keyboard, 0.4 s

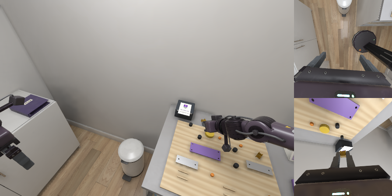R 306 555 461, -10 71 70, -99 0 -14, 19. L -385 389 205, 0 100 0, 89 -1 -45, 110. Base. Camera 740, 0 64 77, 100 0 0

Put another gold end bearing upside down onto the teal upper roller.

R> x9 B 8 -18 -12.9
